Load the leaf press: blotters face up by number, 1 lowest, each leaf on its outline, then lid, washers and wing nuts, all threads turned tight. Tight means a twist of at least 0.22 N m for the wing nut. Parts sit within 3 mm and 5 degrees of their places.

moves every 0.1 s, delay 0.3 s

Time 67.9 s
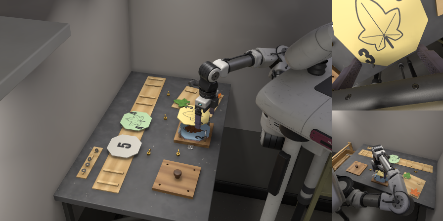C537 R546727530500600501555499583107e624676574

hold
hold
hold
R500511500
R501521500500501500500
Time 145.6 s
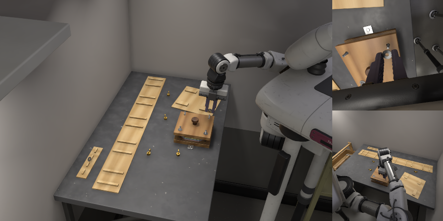C537 R551724544493600502597507478016e638685574

R500511500
R500509500
R500508500
R500508500
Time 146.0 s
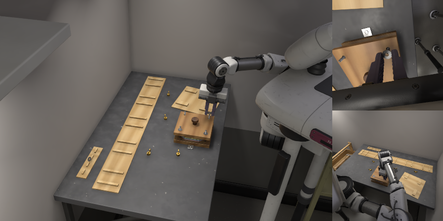C537 R551729545493600502597507478016e638687574

R500509500500500500497
R500507500
R500504500500500500510
hold
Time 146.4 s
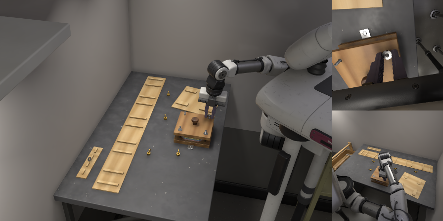C537 R551733544493600502597507478016e639689575

hold
hold
hold
hold
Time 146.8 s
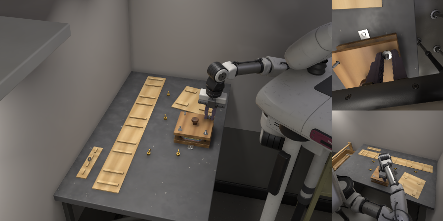C537 R551734544493600502597507478016e639690575

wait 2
R500492500
R498483499500499500504
R490479495500494500500
R478480490500489500500
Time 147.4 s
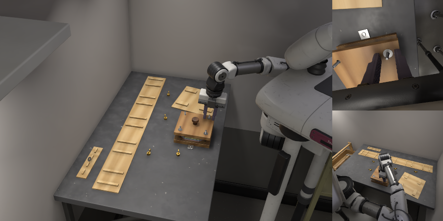C537 R551734544493600502597507478026e639690575

R462486484500481499500
R450493479501474499500
R443498475501471499500e429493506
R442500474501470500500e429494499
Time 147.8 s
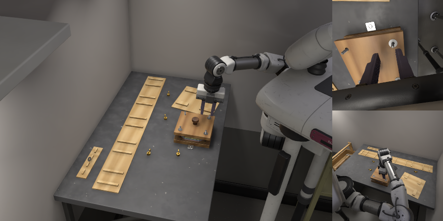C537 R548727543493600501598507484030e632686576

R442501475501470500500
R441502475501470500500
R441505475501470500500
R441507475501470501500e439506481
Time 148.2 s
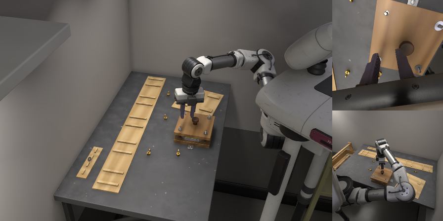C537 R523724532495600500596505527030e603683578

R442508475501470501500
R442507475502470501500
R441508475501470501500e447508469
R441509476501470501500e451508466
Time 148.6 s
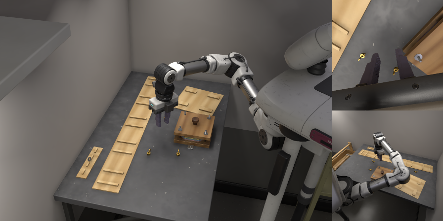C537 R498726522496600499575504566030e574685573

R442509476501471502500e453508462
R442508476501471502500e456509458
R441508476501470502500e457509452
R442509476501470502500e460508447
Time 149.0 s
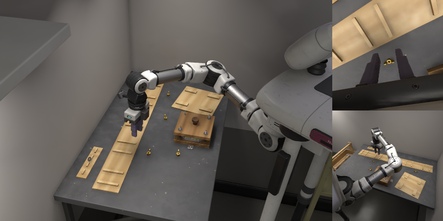C537 R473730511496600499539502592030e551688559

R445509477501472502500e465507443
R449508479501475502500e470505438
R461506484500481502500
R474504491500487502500
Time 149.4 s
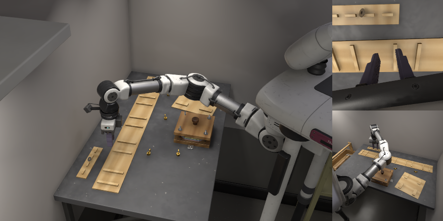C537 R451733501495600499501501600030e532692539

R487502497
hold
hold
hold
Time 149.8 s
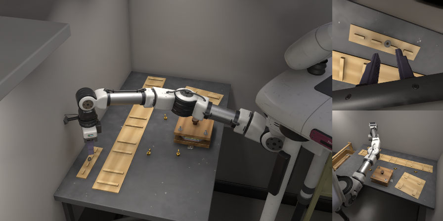C537 R432735493494600497467501594030e522694515

hold
R500512501
R500523501500501500500
R499525501
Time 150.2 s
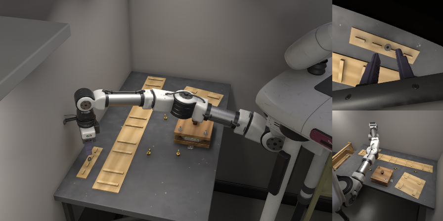C537 R431735493494600498466500594030e521694514

R499519501500501500497
R500511500500500500496
R500503500500500500500
R500500500
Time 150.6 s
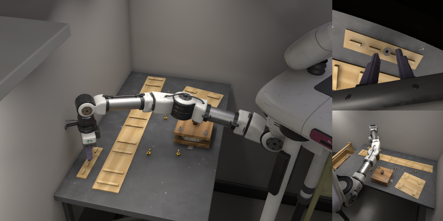C537 R431743493493600498467500594030e521698517

R500500500500500500497
hold
R500500500500500500497
hold
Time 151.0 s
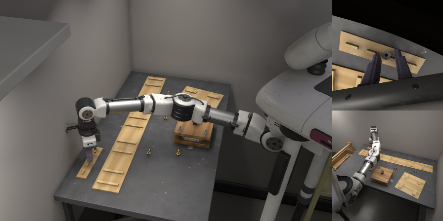C537 R431746493493600498467500594026e521699517

R500500500500500500497
hold
R500500500500500500497
hold
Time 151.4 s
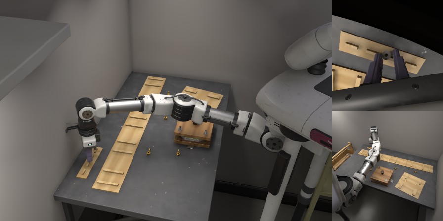C537 R431746493493600498467500594021e521699517

R500500500500500500497
hold
R500500500500500500497
hold
